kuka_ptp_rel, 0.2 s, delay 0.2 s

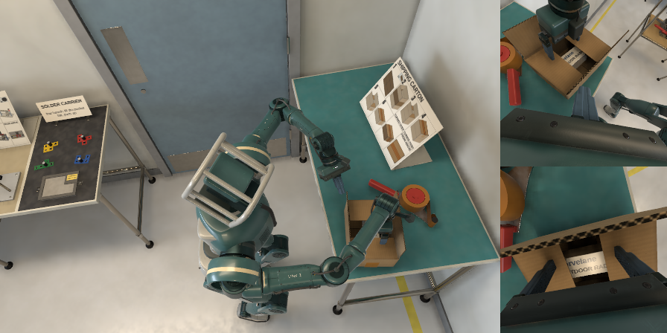R joints 85 -6 -83 50 -103 89 56, 562 56 108, 10 0 -100, -2 -100 0, 110. L joints 57 69 -46 130 -89 65 -2, 407 162 206, 34 -57 -74, -86 -51 0, 0. Torso joints 374. Base. Camera 246 -497 1468, -13 51 -85, 99 8 -11

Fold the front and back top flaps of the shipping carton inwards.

R: PTP_REL {A1 0.07, A2 0.00, A3 0.03, A4 0.04, A5 0.03, A6 0.07, A7 0.03}
L: PTP_REL {A1 0.72, A2 -2.90, A3 -1.65, A4 -2.63, A5 -2.05, A6 -0.10, A7 0.03}
